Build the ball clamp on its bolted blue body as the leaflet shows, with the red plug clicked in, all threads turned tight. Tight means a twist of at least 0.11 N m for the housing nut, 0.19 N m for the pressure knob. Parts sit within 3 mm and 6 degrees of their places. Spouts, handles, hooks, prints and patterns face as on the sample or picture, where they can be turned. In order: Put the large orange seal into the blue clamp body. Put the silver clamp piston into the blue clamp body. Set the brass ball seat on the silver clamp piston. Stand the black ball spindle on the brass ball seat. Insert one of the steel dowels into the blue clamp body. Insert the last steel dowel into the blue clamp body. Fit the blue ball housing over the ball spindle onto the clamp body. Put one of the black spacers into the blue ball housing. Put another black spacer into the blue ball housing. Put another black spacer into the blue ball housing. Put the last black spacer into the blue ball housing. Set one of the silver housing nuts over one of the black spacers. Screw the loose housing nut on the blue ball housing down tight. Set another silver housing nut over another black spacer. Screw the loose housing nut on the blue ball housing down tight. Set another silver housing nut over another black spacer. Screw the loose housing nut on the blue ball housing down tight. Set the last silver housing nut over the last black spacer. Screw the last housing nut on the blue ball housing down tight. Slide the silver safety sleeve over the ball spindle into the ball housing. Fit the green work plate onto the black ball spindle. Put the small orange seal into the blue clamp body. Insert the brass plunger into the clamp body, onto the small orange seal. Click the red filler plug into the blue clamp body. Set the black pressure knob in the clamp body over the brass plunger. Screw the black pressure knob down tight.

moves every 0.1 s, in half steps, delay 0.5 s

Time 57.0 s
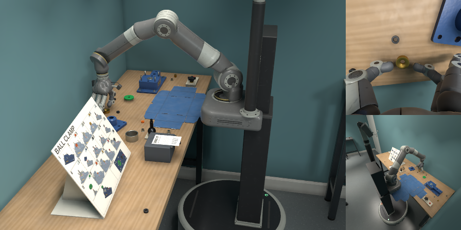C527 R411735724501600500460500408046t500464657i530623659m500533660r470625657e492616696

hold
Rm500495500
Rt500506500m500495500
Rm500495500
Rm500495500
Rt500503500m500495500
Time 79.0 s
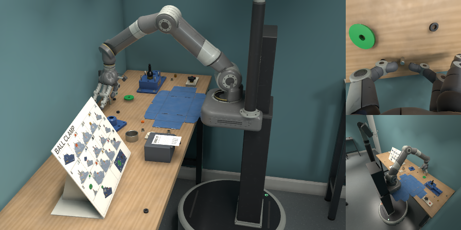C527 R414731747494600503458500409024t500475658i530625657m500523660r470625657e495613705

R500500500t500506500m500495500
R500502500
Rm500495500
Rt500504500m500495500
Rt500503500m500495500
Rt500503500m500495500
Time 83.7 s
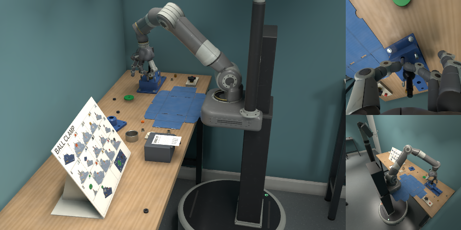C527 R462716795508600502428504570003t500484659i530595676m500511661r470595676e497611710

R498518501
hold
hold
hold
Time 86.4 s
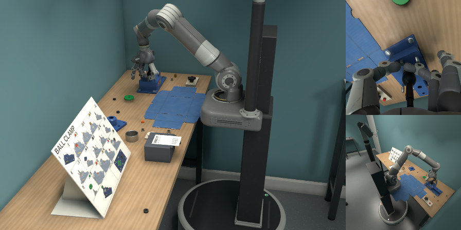C527 R462719795506600500428504569007t500481658i530595676m500511659r470595676e496613712

R502506499
R500510500t500504500
R500518500t500501499i500501499m500497498r500499501
R500524500i500498502m500496498r500497503
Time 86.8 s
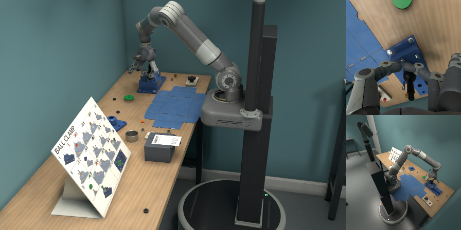C527 R462717795503600498428504569001t500485657i530622659m500509660r470622659e498610713

R500526500t500501499i500496503m500495498r500495504
R502526499i500496504r500494505
R502532499t500508496m500486493r500494505
R502536499t500514493i500498501m500477486r500494505
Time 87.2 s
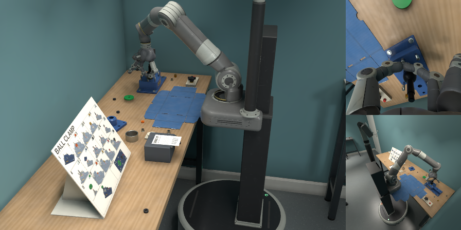C527 R462718795503600498428504569000t500488658i530623658m500508661r470624657e498611713

R502538499497500499500t500518491i500495503m500471481r500492506
R501538497i500492506r500492505
Rt500517493i500492505m500473484r500492505
Ri500492505r500492505
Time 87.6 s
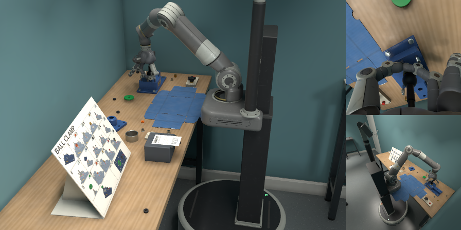C527 R462721795502600498428503569000t500488656i530618663m500507658r470620660e497612714

Ri500492505r500492505
Ri500492505r500492505
R501534497t500516493i500493504m500473485r500493504
R502520499t500512497i500501499m500480491r500502499e489510496
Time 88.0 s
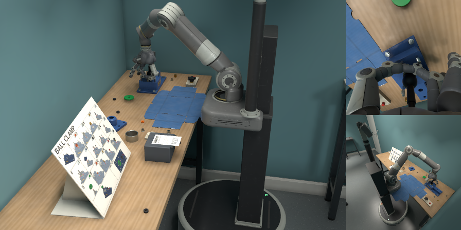C527 R462722795502600498428503569000t500489653i530613666m500506655r470612667e497612715

R502506499t500500502i500514491m500497500r500516490e495504494
R501496497t500492504i500516490m500510504
R502488499t500493504i500516489m500510504r500516489
R500482500t500492503i500513490m500511503r500513490
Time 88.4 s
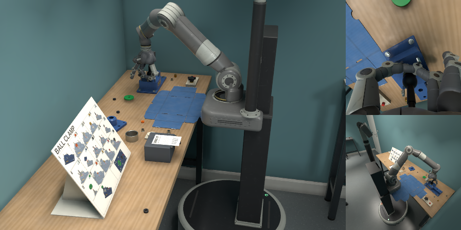C527 R462722795502600498428503569000t500489653i530604672m500506655r470603672e497612715

R500482500
R500490500t500496500
Rt500498500i500502498
hold
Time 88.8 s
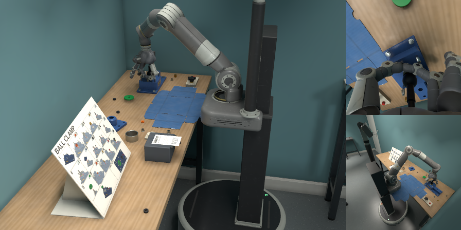C527 R462721795503600497428504569000t500488655i530612667m500507657r470612667e496612714

R500500500
hold
hold
R498482496
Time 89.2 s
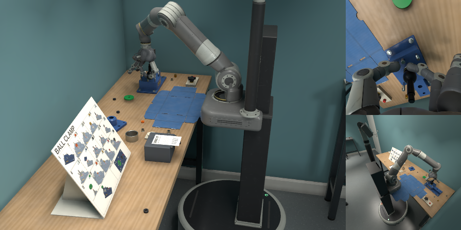C527 R463718795503600497428504569014t500480658i530624658m500518660r470624657e498611713

R495464489500498500500t500497500m500504500
R486460465500490500500t500496500
R476470438500482500500
R468486416502476499500
R465500406500474500500e520482447
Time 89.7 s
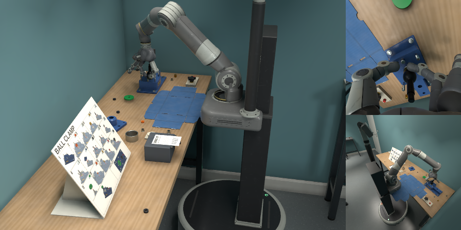C527 R462717795503600497428504569016t500479658i530625657m500518660r470625657e498611713

R465506404500474500500
R464506407500474500500
R465506404500474500500
R463506405500474500500
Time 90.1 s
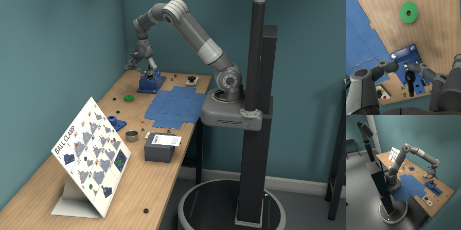C527 R458710785503600498422503562022t500476658i530625657m500522661r470625657e502606708

R463506405500474500500e514496463
R464506407498474501500e512498464
R464506404498474501500e511498466
R464504404498474501500e510498469
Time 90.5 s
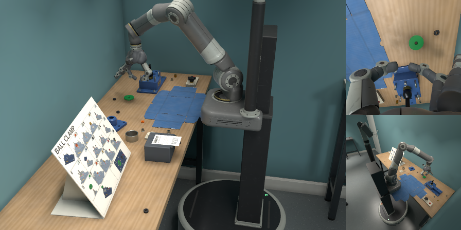C527 R451711764503600499411503545023t500476658i530625657m500522661r470625657e507602698

R463504405500474500500
R463506405501474502500
R465506406499474503500
R465504406498474501500
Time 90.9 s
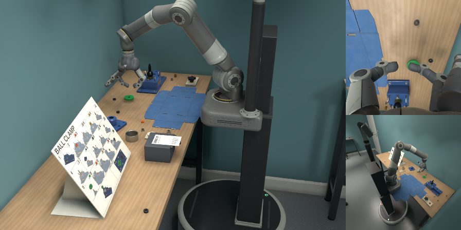C527 R442712743503600500404503526023t500476658i530625657m500522661r470625657e511601689

R464504407498474501500e495514469
R463508405498474501500
R464506404500474500500
R464504407501474502500
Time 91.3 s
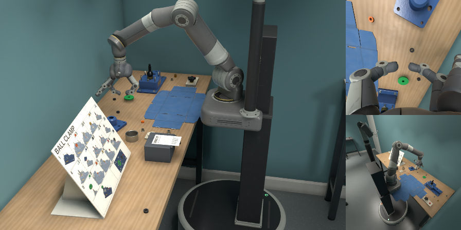C527 R434713722502600500400502506023t500476658i530625657m500522661r470625657e512601682

R463506405499474503500
R463506405498474501500
R465506406498474501500e483524468
R465506406499474503500e485526467
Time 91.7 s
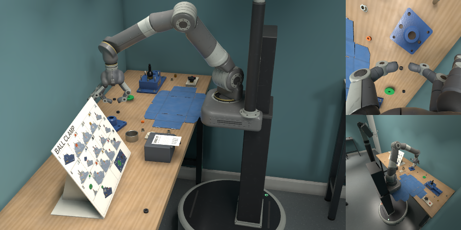C527 R426714701502600500401502486023t500476658i530625657m500522661r470625657e512604676

R467506414499476503500e484528474
R472508429498480501500e484526479
R482514456498488501500
R493520479
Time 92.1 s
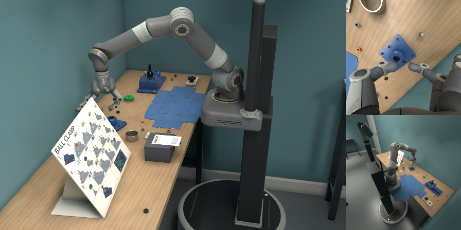C527 R418715680501600501406502467023t500476658i530625657m500522661r470625657e509608670

R499514494
R500504500498500501500
hold
hold
